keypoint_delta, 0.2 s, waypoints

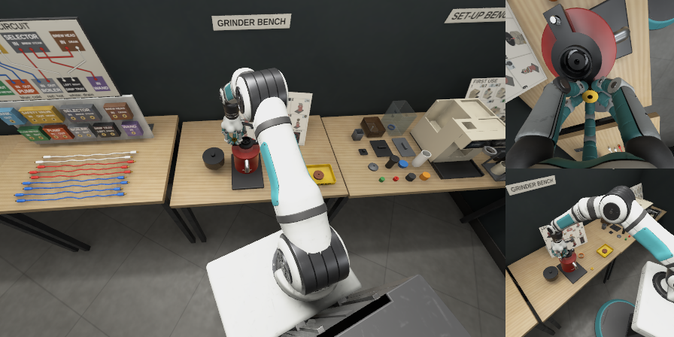R -87 784 724, 0 100 -1, -95 0 -31, 21, tips 0 -18 146, 18 -6 147, 12 15 147, -11 16 146, -18 -5 146. Base. Camera 1007, 0 82 58, 100 0 0

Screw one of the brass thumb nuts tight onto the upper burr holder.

R499500500485500483515501516t500509495i483506491m489487491r509487492l514504492 B500500500
